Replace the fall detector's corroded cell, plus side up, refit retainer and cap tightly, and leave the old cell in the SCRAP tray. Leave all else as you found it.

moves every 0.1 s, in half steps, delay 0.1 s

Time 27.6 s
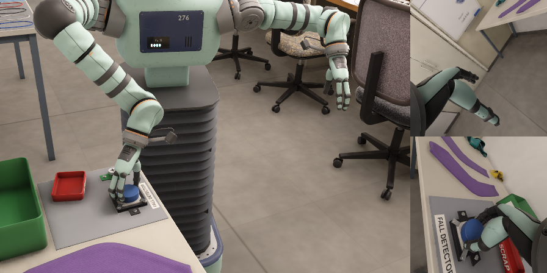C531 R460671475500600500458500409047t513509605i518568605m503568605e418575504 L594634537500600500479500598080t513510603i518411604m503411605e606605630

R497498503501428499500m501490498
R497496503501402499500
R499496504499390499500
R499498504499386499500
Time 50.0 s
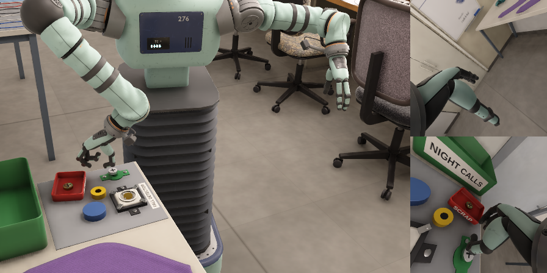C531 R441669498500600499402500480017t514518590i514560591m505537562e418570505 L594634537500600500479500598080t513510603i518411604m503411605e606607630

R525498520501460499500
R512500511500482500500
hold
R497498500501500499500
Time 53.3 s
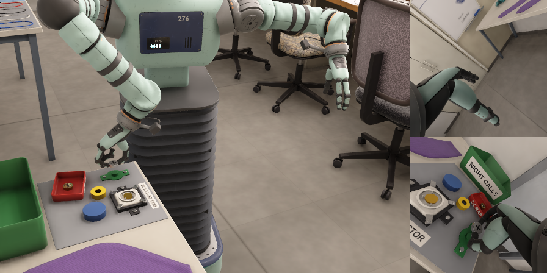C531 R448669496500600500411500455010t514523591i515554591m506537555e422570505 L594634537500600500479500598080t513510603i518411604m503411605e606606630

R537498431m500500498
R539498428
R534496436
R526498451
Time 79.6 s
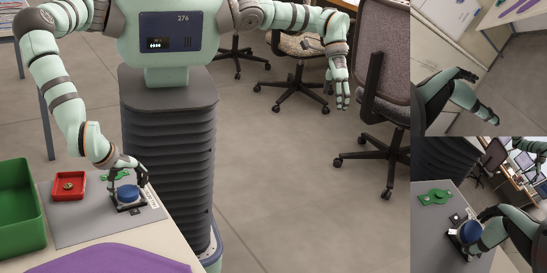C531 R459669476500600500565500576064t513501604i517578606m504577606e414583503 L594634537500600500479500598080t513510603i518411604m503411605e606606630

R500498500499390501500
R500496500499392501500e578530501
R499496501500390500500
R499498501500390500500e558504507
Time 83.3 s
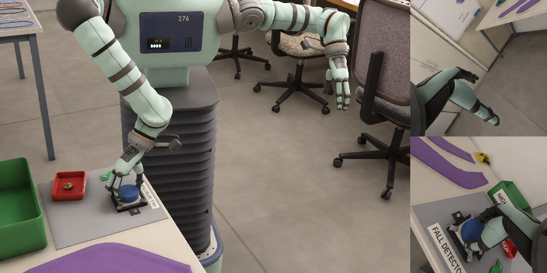C531 R460671475500600500418500443046t513509605i518567605m503568605e433572505 L594634537500600500479500598080t513510603i518411604m503411605e606606630

R494498500499608499500
R496498502500610500500
R496498502500610500500
R494498503500610500500
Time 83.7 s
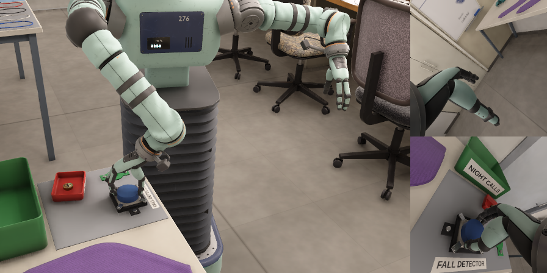C531 R459671475500600500403500523046t512509604i518567605m503568605e437582504 L594634537500600500479500598080t513510603i518411604m503411605e606606630

R494498503499610499500
R496498504499610499500
R496498504500610500500
R497498503500608500500
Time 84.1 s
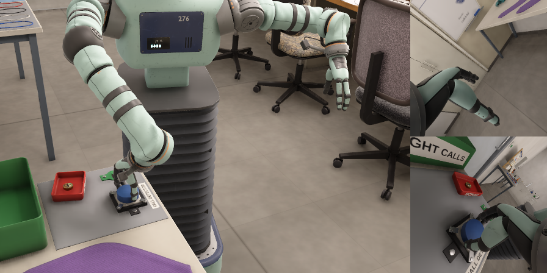C531 R459672475500600500453500588046t513509604i518567605m503568605e432592503 L594634537500600500479500598080t513510603i518411604m503411605e606606630

R497498503499608499500
R496498504499610499500
R497498503499610499500
R497498503499610499500
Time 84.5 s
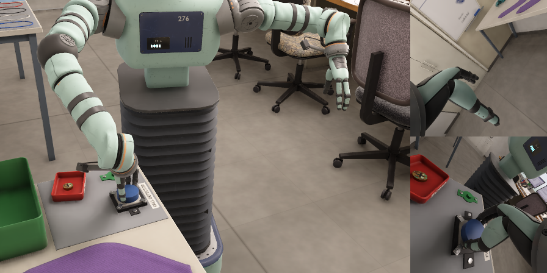C531 R459672475499600500534500594046t513509604i518567605m503568605e414595502 L594634537500600500479500598080t513510603i518411604m503411605e606607630

R497498503499610499500
R499498501499610499500
R499498501499610499500
R499498501499610499500
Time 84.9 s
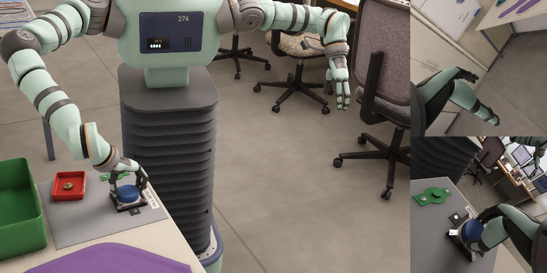C531 R460672476499600501593501536046t513509604i518567605m503568605e392593507 L594634537500600500479500598080t513510603i518411604m503411605e606607630

R499498501499596499500
R499498501497578500500
R501500501497568500500
R503500506499562499500
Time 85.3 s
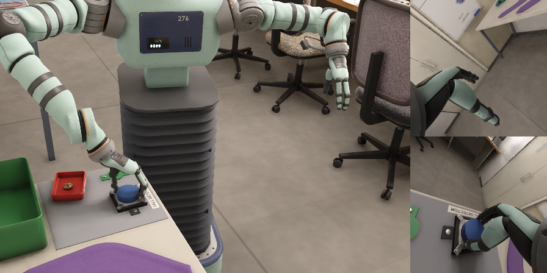C531 R460672476500600500596500472046t513509604i518567605m503568605e390580509 L594634537500600500479500598080t513510603i518411604m503411605e606606630

R502498504501552499500e618400484
R500496500500546500500e602434496
R499496499497546503500e561468499
R497496500497548503500e530486500
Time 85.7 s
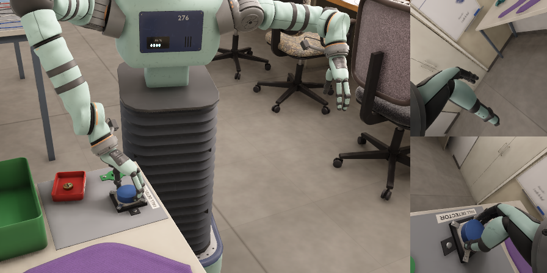C531 R460672475501600500578499438046t512508604i518566605m503567605e409565507 L594634537500600500479500598080t513510603i518411604m503411605e606606630

R497496500499564501500e538486500
R499496499500586503500m501486496e548492498
R497498500500592503500t502530493i498483496m501489497e535508494
R497498500500582503500t502534492i498481496m501488497e518518492
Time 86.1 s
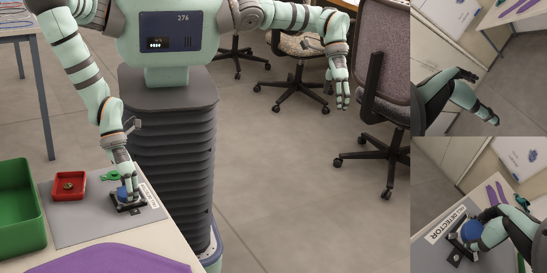C531 R460672475501600500529500404046t513508604i518567605m503567605e416564507 L594634537500600500479500598080t513510603i518411604m503411605e606606630

R496498502501566501500t502537490i499479495m501487497e508526491
R496498502500552500500t503539488i500478494m501486496e502528491
R496498502500542500500t504539489e497530492
R496496502500532500500i498478495e495526493
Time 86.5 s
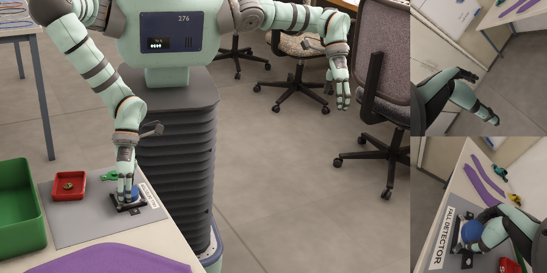C531 R461672475500600500487500401046t509509604i519566605m504568605e417570505 L594634537500600500479500598080t513510603i518411604m503411605e606606630

R496496502500526500500t507538489e497524494
R496498502500522500500e494524495
R494498503500518500500e496520496
R494496503500516500500t509539489
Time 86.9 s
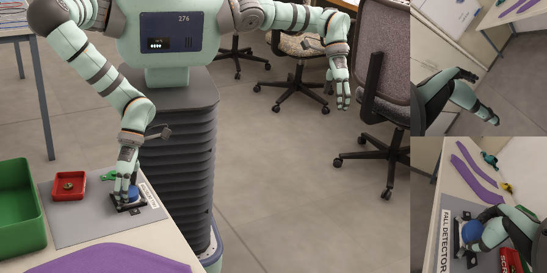C531 R461672475500600500471499404046t509509604i518567605m505568605e415574504 L594634537500600500479500598080t513510603i518411604m503411605e606606630

R494498503501516499500e504508498
R494498503501516499500
R493496502500514500500
R493496502500510500500t513538489m499484496
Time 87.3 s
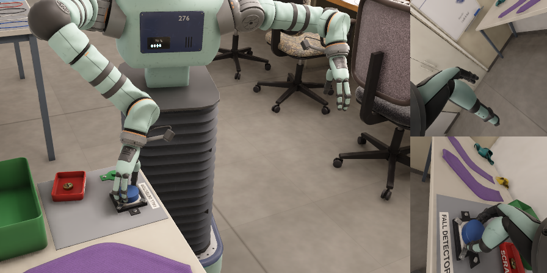C531 R461672475500600500462500407046t507509604i519566605m505569605e417575504 L594634537500600500479500598080t513510603i518411604m503411605e606606630

R497498503500498500500
Rt515538489
hold
Rt515539488
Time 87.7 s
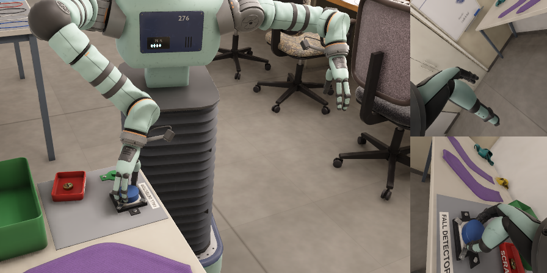C531 R461672475500600499464499407046t508509604i519566605m505569605e417575504 L594634537500600500479500598080t513510603i518411604m503411605e606606630

hold
R496496502t511526495i498485497m499489498
Rt502506500i499496500m500497500
R496494502501504499500t499499500i500501500m500501500
Rt499499500i500502500m500501500
R497490503t500499500i500502500m500502500
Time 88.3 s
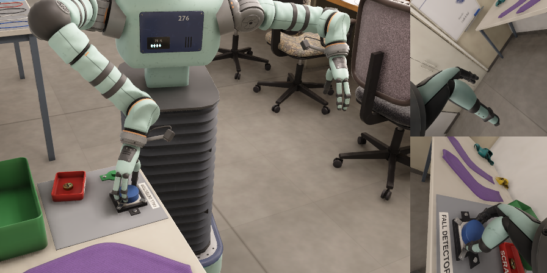C531 R461671475500600500463500407050t508507604i519568606m505570606e416575504 L594634537500600500479500598080t513510603i518411604m503411605e606606630

R497480503t500499500i500502500m500502500
R497466503t502494500i499506500m500507500
R498448509t503491500i499511500m499511500
R495434517t504489500i499513500m499513500
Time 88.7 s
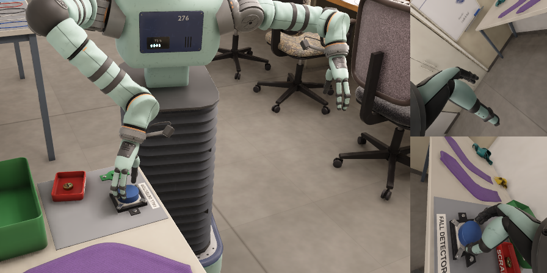C531 R460666475500600500463500407058t509503604i519573606m505575606e415570505 L594634537500600500479500598080t513510603i518411604m503411605e606606630

R491430533t503493500i499508499m498508499
R489434544t502497500m499502499
R490442543
R492454536t501501500
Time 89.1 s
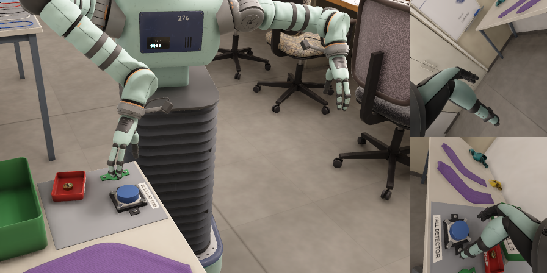C531 R459652482501600500463500407076t512495604i518583605m504584605e410558510 L594634537500600500479500598080t513510603i518411604m503411605e606606630

R494468524
R495480514
R496490507
hold
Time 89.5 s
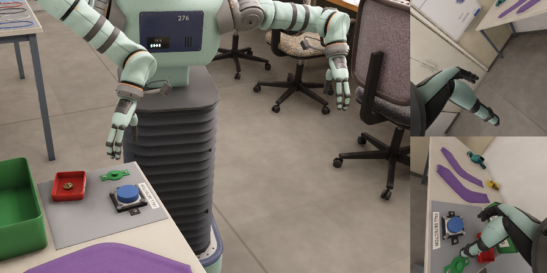C531 R458646487500600500463500407075t513496604i518583605m504584605e409555512 L594634537500600500479500598080t513510603i518411604m503411605e606606630

hold
hold
hold
hold
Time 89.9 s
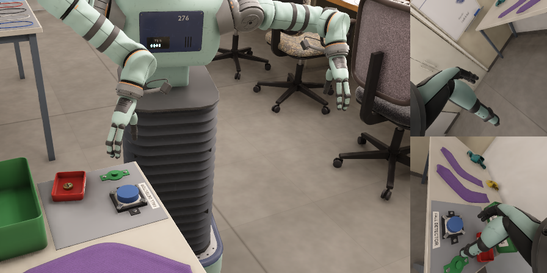C531 R458646487500600500463500407075t513496604i518583605m504584605e409555512 L594634537500600500479500598080t513510603i518411604m503411605e606606630

hold
hold
hold
hold
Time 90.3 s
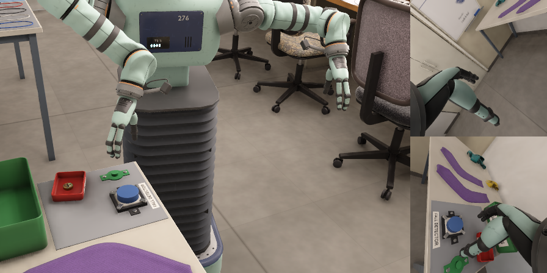C531 R458646487500600500463500407075t513496604i518583605m504584605e409555512 L594634537500600500479500598080t513510603i518411604m503411605e606606630

done
